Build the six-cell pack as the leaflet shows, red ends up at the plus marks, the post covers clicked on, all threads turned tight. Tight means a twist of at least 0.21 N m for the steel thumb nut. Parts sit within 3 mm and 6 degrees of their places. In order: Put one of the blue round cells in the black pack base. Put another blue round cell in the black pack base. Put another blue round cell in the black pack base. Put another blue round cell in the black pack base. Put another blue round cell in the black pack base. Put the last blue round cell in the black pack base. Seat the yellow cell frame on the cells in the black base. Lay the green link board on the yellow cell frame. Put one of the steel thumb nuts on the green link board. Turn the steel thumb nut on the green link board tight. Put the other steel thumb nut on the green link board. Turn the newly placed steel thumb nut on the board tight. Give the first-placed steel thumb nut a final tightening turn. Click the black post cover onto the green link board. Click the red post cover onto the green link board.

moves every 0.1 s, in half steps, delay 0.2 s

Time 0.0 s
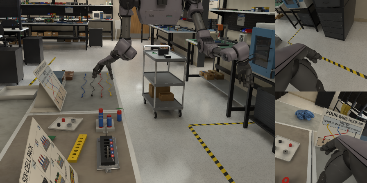C517 R450607684494598479404500528096t515488623i526605624m505606625r484606622l460602603e481581766 L659607648509596472453479414096t515512623i526395624m505394625r484394622l460398603e610560714

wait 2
Rr501490501l500498501
Rr504458494l505476507
Rr505437467l511447495
Rr503449447l512440467
Rr501478457l507462454
Rr500496479l501490466
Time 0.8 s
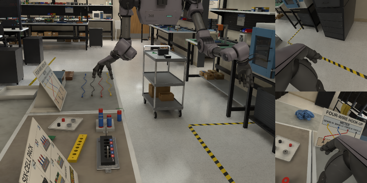C517 R450607684494598479404500528096t515488623i526605624m505606625r488562613l466574610e481581766 L659607648509596472453479414096t515512623i526395624m505394625r484394622l460398603e610560714

Rr500499493l499502485
Rr500500495l500501494
R510512483498484499500t500503501i500497501m500496500l500500496 L491486496491502499500
R524532456496462495500t500507501i499493501m500493500 L475464487477504498500
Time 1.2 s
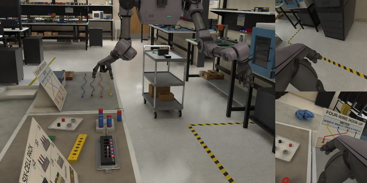C517 R450607684494598479404500528096t515488623i526605624m505606625r489539569l473538563e481581766 L659607648509596472453479414096t515512623i526395624m505394625r484394622l460398603e610560714

R541548439493444493500t500510501i499490501m500490500 L462444488462508498500
R556554429487432491500t500511501i499490500m500489500 L453426493455508497500
R566552432483428493500t500510500i499490500m500489500 L453414511452508498500
R573544436479428495500t500511500i499490500m500489500 L454406523451506499500
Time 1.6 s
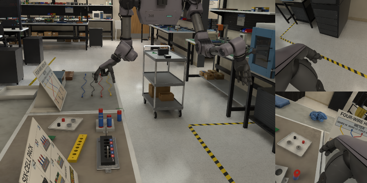C517 R456613675502597476400503503089t515495624i525598626m505599625r489540566l473538559e484581766 L654599645509590456450466420096t515512623i526395624m505394625r484394622l460398603e607565719

R573538446478434496500t500511500i499490500m500489500 L457406536453504501500
R566528459477444498500t500511500i499490500m500489500 L463414545458504500500
R546516474483464500500t500505500i499494500m500494500 L477440535471502499500
R520506490491486499500t500510499i500496499m500495499r500501499l500500499 L491474516
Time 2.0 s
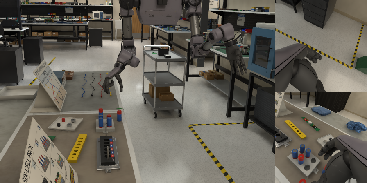C517 R471623662520593470412504453062t515508625i524585626m505585625r489540566l473538559e487580770 L644578649508568427447441439096t515512623i526395624m505394625r484394622l460398603e600573732

Rt500499500i500498500m500499500r500501500l500499500
R500498500t500501500i500497500m500497500
Rt500501500i500499500m500499500r500500501l500500501
R500506500t501516498i499493499m500493499r500500498l500501499
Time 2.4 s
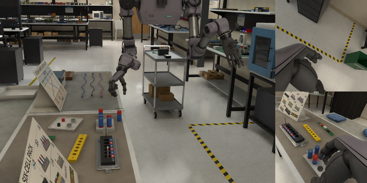C517 R478625658526591467421500439046t515517624i523578625m505578625r489540565l473538559e488580771 L641570653507559419446434447096t515512623i526395624m505394625r484394622l460398603e598575737

R500516500500498500500t500502500i500499500m500499500r500499500l500501500
R500534500t500508499i500495500m500495500r500500499l500500499
R500554500t499494501i500502501m500502501r500500501l500500501
R500566500i500502500
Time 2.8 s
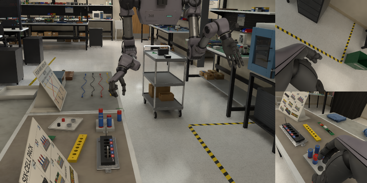C517 R478626658526591467421500439034t516524624i523573625m505573625r489540565l473538559e488580771 L641570653507559419446434447096t515512623i526395624m505394625r484394622l460398603e598575737

R500568500
R500554500
R500536500
R500518500
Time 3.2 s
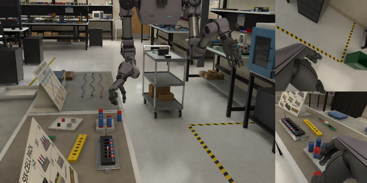C517 R478639658526591467421500438041t515519625i523575625m505575626r489540566l473538560e486580769 L641570653507559419446434447096t515512623i526395624m505394625r484394622l460398603e598575737

R500508500
R499502502502500501500
hold
hold
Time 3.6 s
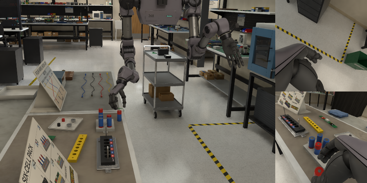C517 R478644658526591467421500438041t515519625i523575625m505575626r489540566l473538560e486581768 L641570653507559419446434447096t515512623i526395624m505394625r484394622l460398603e598575737

R498504499
R496512499
R496522499
R497530500
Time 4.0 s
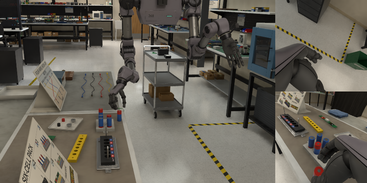C517 R478645658526591467421500438041t515519625i523575625m505575626r489540566l473538560e486581768 L641570653507559419446434447096t515512623i526395624m505394625r484394622l460398603e598575737

R497530500
R497524500
R500514500
R502506501
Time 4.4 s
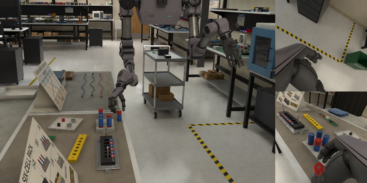C517 R477651658526591468421500438042t515519625i523575625m505575626r489540566l473538560e484581766 L641570653507559419446434447096t515512623i526395624m505394625r484394622l460398603e598575737

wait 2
Rt500502500m500499500
Rt500505500i500496500m500496500
Rt500508500i499493500m500492500
Rt500510500i499490500m500490500
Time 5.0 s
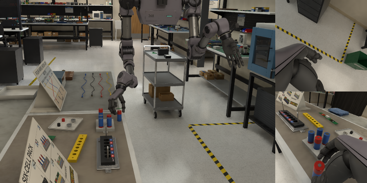C517 R477652658526591467421500438041t515519625i523575625m505575626r489540566l473538560e484581765 L641570653507559419446434447096t515512623i526395624m505394625r484394622l460398603e598575737

Ri499490500
Ri500495500m500494500
Rt500501499i500499499m500499499
Rt501506498i500499499m500498499r500500499l500500499
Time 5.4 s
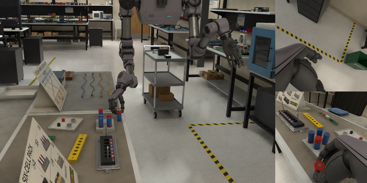C517 R477652658526591467421500438022t515528625i522566626m505565626r489540566l473538560e484581765 L641570653507559419446434447096t515512623i526395624m505394625r484394622l460398603e598575737

Rt501511497i500496499m500496498r500500497l500500497
Rt501512497i500495499m500495498
Rt501510497r500500497
R500492500i499494499m500494498r500500497l500500498
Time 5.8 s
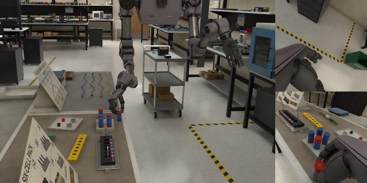C517 R477653658526591467421500438021t515529624i522566625m505565625r489540565l473538559e484581765 L641570653507559419446434447096t515512623i526395624m505394625r484394622l460398603e598575737

R500482500t501510497l500500498
R496462495499504502500r500500497l500500498
R488440489499506502500l500500498
R478424482500508500500r500501497l500501498
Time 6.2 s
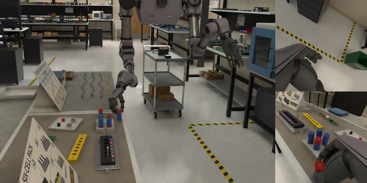C517 R477651658526591467421500438020t515530624i522565626m505564625r489540561l473538556e484581766 L641570653507559419446434447096t515512623i526395624m505394625r484394622l460398603e598575737

R469416475500512500500
R467416471500514500500r500501498l500501498
R471424472500514500500
R478442479502510501500
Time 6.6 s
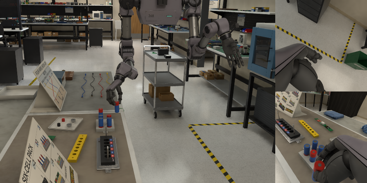C517 R472635655523591465417500444020t515530624i522565626m505564625r488541558l473539553e483581766 L641570653507559419446434447096t515512623i526395624m505394625r484394622l460398603e598575737

R487462488502506501500i500494498r500501499l500501499
R492480494
hold
hold
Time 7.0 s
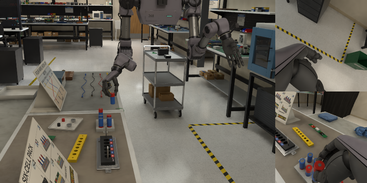C517 R467622650521591464413500450019t515530624i522565626m505564625r488542556l472539552e481581762 L641570653507559419446434447096t515512623i526395624m505394625r484394622l460398603e598575737

hold
B501497504
B505488513
R498498499 B510475526
B515464538
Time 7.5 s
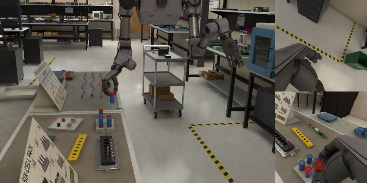C517 R467622650520591464413500450019t515530624i522565625m505564625r488543556l472540551e480581761 L641570654508559419446434447096t515512623i526395624m505394625r484394622l460398603e597575737

L497500498 B520454549
B524448556
B525444560
L501500498500500500500 B526443563
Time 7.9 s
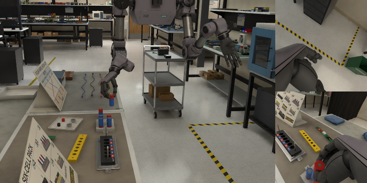C517 R467622635524591467419500441019t515530624i522565625m505564625r488543556l472540551e469581747 L640570657516559421452434442096t515512623i526395624m505394625r484394622l460398603e587575735

B525445560
B523449555
B519456547
B515465538
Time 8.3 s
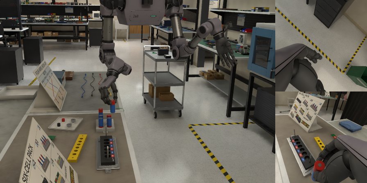C517 R471622609529591471431500427019t515530624i522565625m505564625r488543556l472540551e452581719 L637570663530558425464434434096t515512623i526395624m505394625r484394622l460398603e571575730

B510476526
B505489513
L500500503
hold
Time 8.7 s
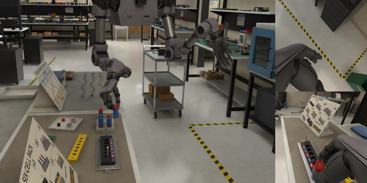C517 R476621593533591475440500420019t515530624i522565625m505564625r488543556l472540551e444581701 L635570666539558429472434430096t515512623i526395624m505394625r484394622l460398603e561575725

hold
hold
hold
R496506492500502500500
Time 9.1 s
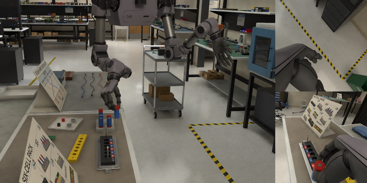C517 R477621593533591475441500420019t515530624i522565625m505564625r488543556l472540551e444581700 L635570666539559429472434430096t515512623i526395624m505394625r484394622l460398603e561575725

R491516481500506500500
R484528467500512500500
R479542453500518500500
R473552441500522500500
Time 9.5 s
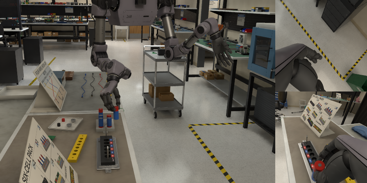C517 R476623591533591475439500421019t515530624i522565625m505564625r488543556l472540551e444582698 L635570666539559429472434430096t515512623i526395624m505394625r484394622l460398603e561575725

R469560436500524500500
R471556440499524502500
R476550448499520502500
R486536468500512500500
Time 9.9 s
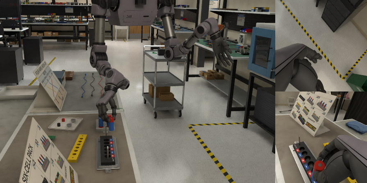C517 R470634578529591470428500431019t515530624i522565625m505564625r488543556l472540551e445581685 L635570666539559429472434430096t515512623i526395624m505394625r484394622l460398603e561575725

R494526488
R498516499500502500500
hold
hold
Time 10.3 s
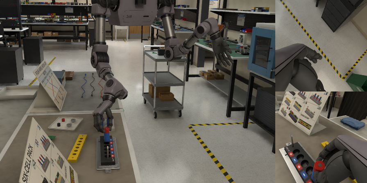C517 R467643571525591468421500438019t515530624i522565625m505564625r488543556l472540551e447580676 L635570666539559429472434430096t515512623i526395624m505394625r484394622l460398603e561575725

hold
R502502501500500503500
R502502501501500506500
R502502501501500506500
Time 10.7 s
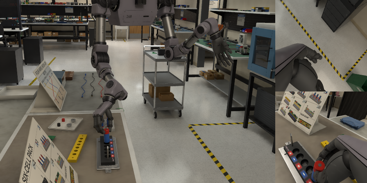C517 R467644571525591467421500439019t515530624i522565625m505564625r488543556l472540551e448580676 L635570666539559429472434430096t515512623i526395624m505394625r484394622l460398603e561575725

R502504501502500504500
R500504500
R500504500
R498504499
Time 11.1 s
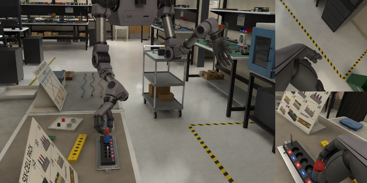C517 R467645571522592468421498439019t515530624i522565625m505564625r488543556l472540551e449580676 L635570666539559429472434430096t515512623i526395624m505394625r484394622l460398603e561575725

R500504500
R500506500
R500510500
R500510500
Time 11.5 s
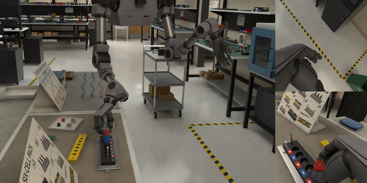C517 R467646571522592468421498439019t515530624i522565625m505564625r488543556l472540551e450580675 L635570666539559429472434430096t515512623i526395624m505394625r484394622l460398603e561575725

R500510500t501509498i500493498
R500512500
R500512500
hold
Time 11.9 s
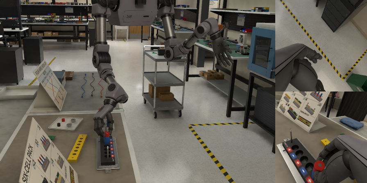C517 R467648571522592469421498439020t515529624i522564625m505564625r488543556l472540551e450580675 L635570666539559429472434430096t515512623i526395624m505394625r484394622l460398603e561575725

hold
hold
hold
R500500500t500508498i500496499m500497499
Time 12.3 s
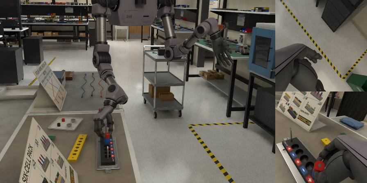C517 R467649571522592468421498439020t515529624i522564625m505563625r488543556l472540551e450579674 L635570666539559429472434430096t515512623i526395624m505394625r484394622l460398603e561575725

R500498500t500503500i500499500m500499500
Rt500499500i500501500m500501500
R500498500
R500488500t500499500i500501500m500501500
R499474502t500499500i500501500m500501500
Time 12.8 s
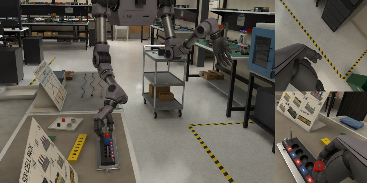C517 R467649571522592468421498439022t514528624i522565625m505564625r488543556l472540551e450579674 L635570666539559429472434430096t515512623i526395624m505394625r484394622l460398603e561575725

R496458517500498500500t500497500i500503500m500503500
R492454539500496500500t500494500i501506500m500507500r500499503l500499502
R487472570500492500500t501492500i501508500m500509500r500498506l500498505
R481490595500490500500m500507500r500497507l501498506
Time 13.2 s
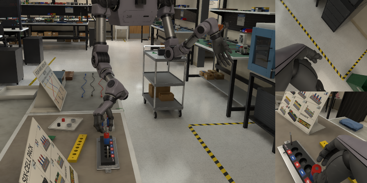C517 R466642573522592468422498438027t514526624i522568625m505567625r488543556l472540551e448580677 L635570666539559429472434430096t515512623i526395624m505394625r484394622l460398603e561575725

R478500607502488501500m500504500r500499506l500499505
R479502605502488501500r500500504l500500503
R479502605501488498500i500501500l500500502
R479502608501488498500r500500502
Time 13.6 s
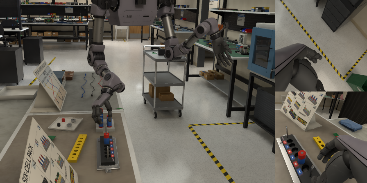C517 R462639593524593471427497432041t515519624i523575625m505575625r489540564l473538558e439581696 L635570666539559429472434430096t515512623i526395624m505394625r484394622l460398603e561575725

R478502607501488498500r500500501
R479502605501488498500
R477502604501490498500
R480502604501490498500
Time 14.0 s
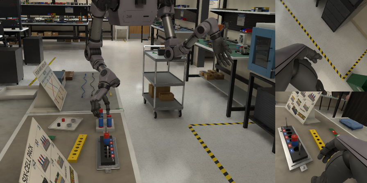C517 R458640617527593474433498426042t515518624i523575625m505575625r489540566l473538559e431577718 L635570666539559429472434430096t515512623i526395624m505394625r484394622l460398603e561575725

R480500604500488500500
R478500603500488500500
R478502603501488498500
R478502603501488498500
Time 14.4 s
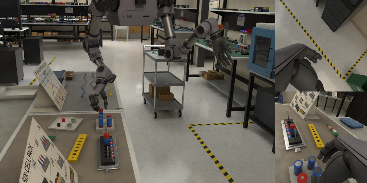C517 R453640640529593476439498421042t515518624i523575625m505575625r489540566l473538559e425566737 L635570666539559429472434430096t515512623i526395624m505394625r484394622l460398603e561575725

R480508594501490498500
R484516574501492498500
R490522545
R497526515
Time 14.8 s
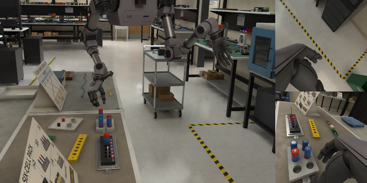C517 R449641661531593479446499416042t515518624i523575625m505575625r489540566l473538559e420553751 L635570666539559429472434430096t515512623i526395624m505394625r484394622l460398603e561575725

R500518500
hold
hold
hold
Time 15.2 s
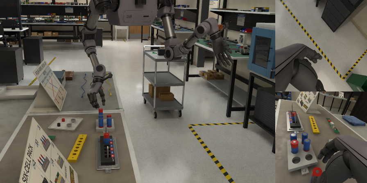C517 R448645664531593480447500415042t515518624i523575625m505575625r489540566l473538559e417551751 L635570666539559429472434430096t515512623i526395624m505394625r484394622l460398603e561575725

R500506500
R500514500
R501524498
R500532500
R500528500
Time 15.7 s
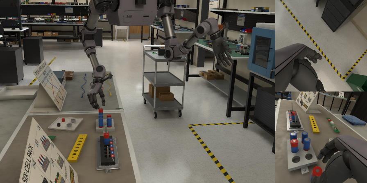C517 R448646664531593480447500415042t515518624i523575625m505575625r489540566l473538559e417552751 L635570666539559429472434430096t515512623i526395624m505394625r484394622l460398603e561575725

R498518499
R499510502
hold
R500500500
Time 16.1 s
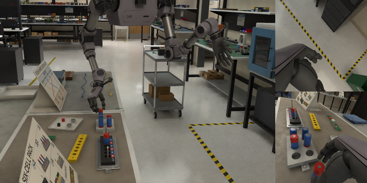C517 R448652664532593480447500415042t515518624i523575625m505575625r489540566l473538559e417555747 L635570666539559429472434430096t515512623i526395624m505394625r484394622l460398603e561575725

hold
Rt500502500i500498500m500498500
Rt500505500i500495500m500494500
Rt500509500i499492500m500491500
Rt500511500i499490500m500490500
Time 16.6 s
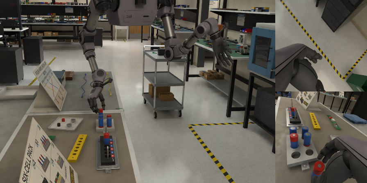C517 R448652664532593480447500415040t515519624i523574625m505574625r489540566l473538559e417555747 L635570666539559429472434430096t515512623i526395624m505394625r484394622l460398603e561575725

Rt500510500i499490500m500495500
Rt500504500i500495500m500494500
Rt500501499i500499499m500499499
Rt501506498i500498499m500497499r500500499l500500499
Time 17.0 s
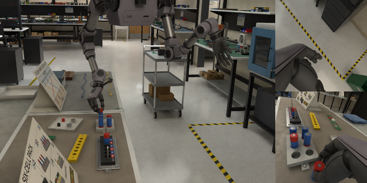C517 R448652664532593480447500415022t515528625i522565626m505565626r489540566l473538559e417555747 L635570666539559429472434430096t515512623i526395624m505394625r484394622l460398603e561575725

Rt501512496i500496498m500497498r500500497l500500497
Rt501512497i500495499m500496499
R500498500i499494498m500495498r500500497
R500488500r500500497l500500498
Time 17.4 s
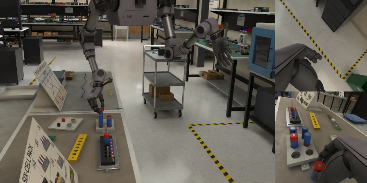C517 R448652664531593480447500415020t515530624i522565625m505564625r489540564l473538557e417555747 L635570666539559429472434430096t515512623i526395624m505394625r484394622l460398603e561575725

R500472500m500494498l500500498
R500448500r500500497l500500498
R500424500l500501498
R502410494m500495498r500501497l500501498
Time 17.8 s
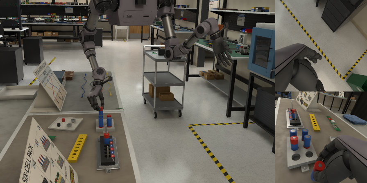C517 R448648664532593480447500415020t515530624i522565625m505563625r489540561l473538555e417554749 L635570666539559429472434430096t515512623i526395624m505394625r484394622l460398603e561575725

R504406483
R510422451r500501498l500501498
R516450423
R521476402499502502500
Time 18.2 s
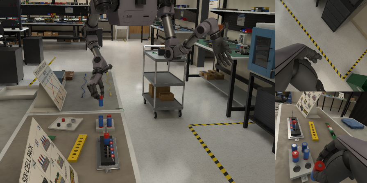C517 R449629662532593480446500416019t515529624i522565625m505563625r488541557l473539553e420546758 L635570666539559429472434430096t515512623i526395624m505394625r484394622l460398603e561575725

R520492396r500501499l500501499
R521498395
R520498394500504500500
R520500394
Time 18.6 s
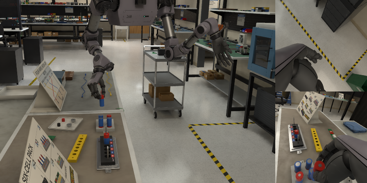C517 R453624641532593480446500416019t515529624i522565625m505563625r488542556l472540551e421558747 L635570666539559429472434430096t515512623i526395624m505394625r484394622l460398603e561575725

R520498394
R520498396500502503500
R520498396500504503500
R520498396499504502500
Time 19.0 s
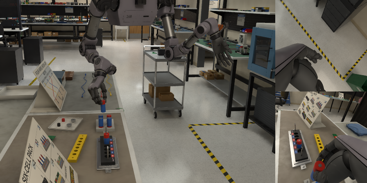C517 R457624618531593479444500417019t515529624i522565625m505563625r488542556l472540551e421571725 L635570666539559429472434430096t515512623i526395624m505394625r484394622l460398603e561575725

R518498400
R519498398500502500500
R520498394500504500500
R520498396
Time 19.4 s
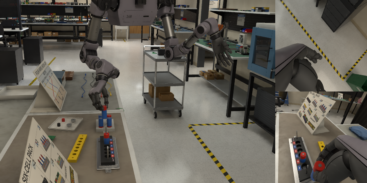C517 R461624595530593479443500418019t515529624i522565625m505563625r488542556l472540551e426578704 L635570666539559429472434430096t515512623i526395624m505394625r484394622l460398603e561575725

R519500398499502502500
R520500396499502502500
R519504398499504502500
R516528416
